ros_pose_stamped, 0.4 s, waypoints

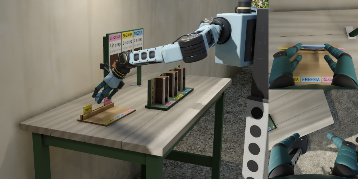R 349 -369 239, 25 0 -97, 0 -100 0, 70, tips 19 -43 131, 19 43 131, -19 92 115, -19 -92 115. L 383 582 85, 58 20 -79, 32 -95 0, 53, tips 18 34 131, 19 -35 131, -19 -40 131, -19 40 131. Base. Camera -868 1554 498, 71 -66 -24, -68 -73 0
right_pose: {position: {x: 0.3492, y: -0.3691, z: 0.2389}, orientation: {x: -0.992, y: 0.001, z: -0.128, w: 0.001}}
right_gripper: {position: 0.0704}
right_thumb: {thumb_x: 0.0186, thumb_y: -0.0433, thumb_z: 0.1310}
right_index: {index_x: 0.0186, index_y: 0.0433, index_z: 0.1309}
right_middle: {middle_x: -0.0186, middle_y: 0.0919, middle_z: 0.1149}
right_ring: {ring_x: -0.0186, ring_y: -0.0922, ring_z: 0.1152}
left_pose: {position: {x: 0.3827, y: 0.5820, z: 0.0855}, orientation: {x: -0.932, y: -0.155, z: -0.322, w: 0.052}}
left_gripper: {position: 0.0533}
left_thumb: {thumb_x: 0.0183, thumb_y: 0.0342, thumb_z: 0.1309}
left_index: {index_x: 0.0186, index_y: -0.0353, index_z: 0.1312}
left_middle: {middle_x: -0.0186, middle_y: -0.0398, middle_z: 0.1312}
left_ring: {ring_x: -0.0186, ring_y: 0.0399, ring_z: 0.1314}
base: {forward: 0.0000, left: 0.0000, turn_left: 0.000}

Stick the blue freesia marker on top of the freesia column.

right_pose: {position: {x: 0.3495, y: -0.3694, z: 0.2389}, orientation: {x: -0.992, y: 0.001, z: -0.129, w: 0.001}}
right_gripper: {position: 0.0699}
right_thumb: {thumb_x: 0.0189, thumb_y: -0.0436, thumb_z: 0.1311}
right_index: {index_x: 0.0186, index_y: 0.0432, index_z: 0.1308}
right_middle: {middle_x: -0.0186, middle_y: 0.0917, middle_z: 0.1151}
right_ring: {ring_x: -0.0186, ring_y: -0.0917, ring_z: 0.1155}
left_pose: {position: {x: 0.4211, y: 0.5165, z: 0.2179}, orientation: {x: -0.932, y: -0.155, z: -0.322, w: 0.053}}
left_gripper: {position: 0.0384}
left_thumb: {thumb_x: 0.0183, thumb_y: 0.0276, thumb_z: 0.1300}
left_index: {index_x: 0.0186, index_y: -0.0250, index_z: 0.1300}
left_middle: {middle_x: -0.0186, middle_y: -0.0402, middle_z: 0.1312}
left_ring: {ring_x: -0.0186, ring_y: 0.0403, ring_z: 0.1314}
